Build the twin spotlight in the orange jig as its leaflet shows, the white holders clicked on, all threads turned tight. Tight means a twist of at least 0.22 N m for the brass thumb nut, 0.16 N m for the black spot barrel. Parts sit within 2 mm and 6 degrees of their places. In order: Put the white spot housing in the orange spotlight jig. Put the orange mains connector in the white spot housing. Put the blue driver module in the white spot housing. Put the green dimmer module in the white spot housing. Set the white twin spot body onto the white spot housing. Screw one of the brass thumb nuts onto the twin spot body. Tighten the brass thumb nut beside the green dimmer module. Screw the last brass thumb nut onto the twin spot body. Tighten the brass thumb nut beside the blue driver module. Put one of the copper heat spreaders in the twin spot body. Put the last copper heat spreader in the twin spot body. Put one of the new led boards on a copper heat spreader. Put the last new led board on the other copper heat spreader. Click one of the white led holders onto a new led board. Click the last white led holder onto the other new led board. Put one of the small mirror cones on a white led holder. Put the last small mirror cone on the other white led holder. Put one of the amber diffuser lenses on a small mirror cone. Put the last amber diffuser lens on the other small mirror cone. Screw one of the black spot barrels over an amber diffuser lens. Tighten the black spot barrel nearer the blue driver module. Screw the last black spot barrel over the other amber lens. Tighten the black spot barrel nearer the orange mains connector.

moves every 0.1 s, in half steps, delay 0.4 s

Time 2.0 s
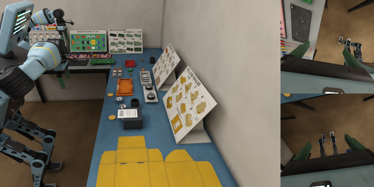C533 R391620459500600501514501401110e384578384 L336604611500600499514499401110e263569595

hold
R500492500e512520503 L500494500e500506508
R498478501e526544511 L498478499e503510519
R499464502501500498500e528546520 L500464500501500498500e504502524
R500458500e519532522 L500460500e506492522
R500464500e512524522 L500464500e509490519
R500482500499500502500e511532522 L502480501499500502500e512498516
R502498501e508532517 Le511506511
Re504520507
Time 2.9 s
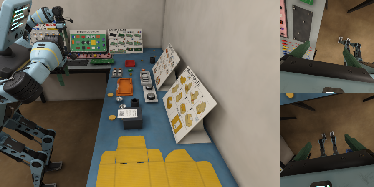C533 R391614459501600501514501401110e388584386 L336598611501600499514499401110e264570598

R500500500
hold
hold
B502501500
B509503499
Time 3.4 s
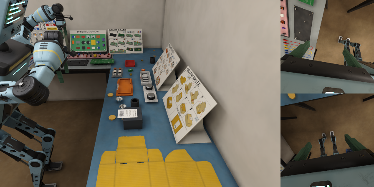C533 R392611459500600501514501401110e390591390 L336594611500600499514499401110e266570602

B519505497
B530508496
B539511495
B547514494
B554516493
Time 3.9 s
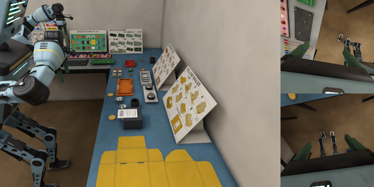C533 R393610460501600501514501401110e392591391 L338594611501600499514499401110e267570602

B559518493
B563518492
B564518492
L502500499 B564518492
B562518492
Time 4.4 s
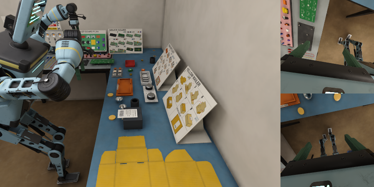C533 R416611468501600501512501401110e411591398 L365594621500600499512499401110e291570612

B558517492
B553516493
B546514494
B538511495
B528508497
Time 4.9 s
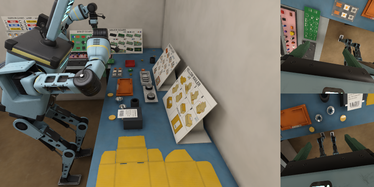C533 R450611479501600501508501400110e442591409 L403594633500600499509499400110e328570626

B518505498
B508502499
hold
hold
hold
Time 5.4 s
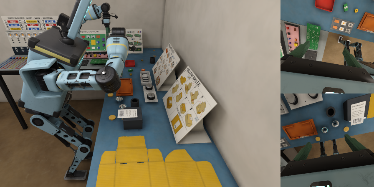C533 R470611485500600501507501400110e463591416 L427594640500600499507499400110e354570635

hold
hold
hold
hold
E500501
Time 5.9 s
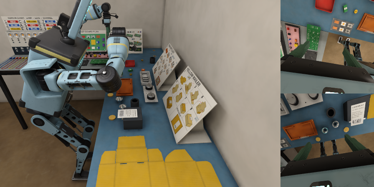C533 R470611485501600501507501400110e464591416 L427594640500600499507499400110e356570636

E504515
E510538
E516557
E516557
hold
hold
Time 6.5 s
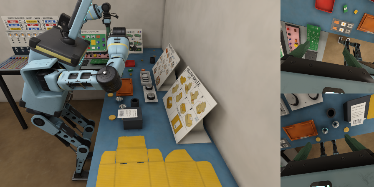C533 R471611485501600501507501400110e464591416 L427594640500600499507499400110e356570636

hold
hold
hold
hold
hold
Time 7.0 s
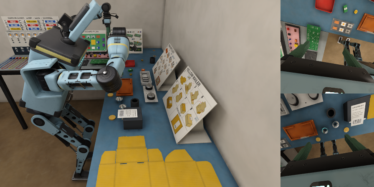C533 R471611485501600501507501400110e465591416 L427594640500600499507499400110e356570636

hold
L502500501
L504502501501500498500
L508504500502498494500
L514506502500496492500
L518508503501496490500
L522508502502496486500
L529508502502496484500
L533508501503496482500
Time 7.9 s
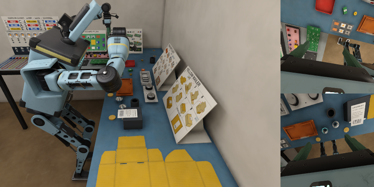C533 R471611485501600501507501400110e465591416 L428595640503600500508500400110e356570636

L537508500501494480500
L542508499501494475500
L546506498501494473500
L551502495502494471500
L557498491500496469500
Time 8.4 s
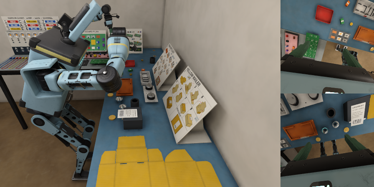C533 R471611485501600501507501400110e465591416 L436597640517599502512500401110e356574638

L561494488499496465500e504528509
L563488482498496462500e506532510
L565482476496498462500e508528508
L566474470497500460500e511524507
L568462465496502455500e512526508
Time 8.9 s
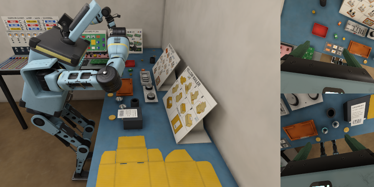C533 R471611485501600501507501400110e465591416 L449598639542591504516496401110e356579639

L563452461496504453500e511526507
L550440462499506452500e503524505
L528432473504504455500e491518502
L504430493513500462500e482510497
L482430514521496468500e472508495
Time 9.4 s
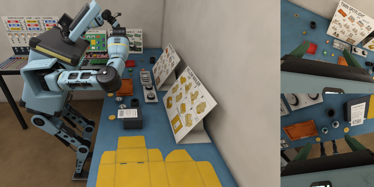C533 R471611485501600501507501400110e465591416 L467590631573569501514487402110e359587642

L462432531526492474500e463510492
L449434544527488476500e453514489
L443440549529484477500e454518487
L447442550540484476500e454524487
L472448542554490476500e471526492
